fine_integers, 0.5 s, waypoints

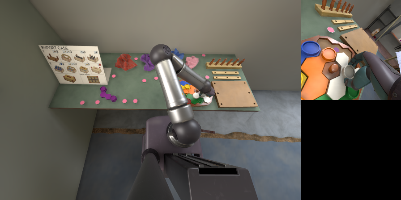R 389 -284 57, 0 -1 -100, 31 -95 1, 39, tips 15 19 124, 23 74 125, 7 73 125, -10 43 56, -22 42 51. Base. Camera 2 154 797, 41 0 -91, 0 -100 0
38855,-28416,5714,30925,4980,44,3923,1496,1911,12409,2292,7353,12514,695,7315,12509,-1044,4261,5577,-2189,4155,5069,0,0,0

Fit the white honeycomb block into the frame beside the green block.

38867,-28329,4541,30927,4985,57,2416,1604,3453,12120,2171,6476,12333,700,6615,12312,-1067,4286,5545,-2112,4076,5117,5,0,1
